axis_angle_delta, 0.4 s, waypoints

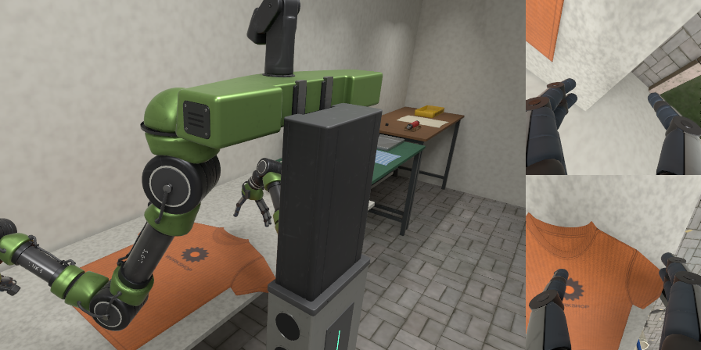R 430 -381 951, -1 0 -100, -97 -22 1, 126, tips 0 -75 146, 12 74 147, -12 74 147. L 573 480 960, 39 -11 -91, -52 80 -31, 102, tips 0 59 147, 12 -60 147, -12 -60 147. Base. Camera -470 651 1670, 59 -72 -36, -76 -65 3

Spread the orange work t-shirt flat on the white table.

right position: 0.0 0.0 0.0; thumb: 0.0 0.0 0.0; index: 0.0 0.0 0.0; middle: 0.0 0.0 0.0
left position: -1.3 -6.8 -1.1; rotation: 0.05 0.07 -1.00 20.7; gripper: 8.7; thumb: 0.0 -1.2 0.0; index: 0.0 1.0 0.0; middle: 0.0 1.0 0.0
base: 0.0 0.0 0.0
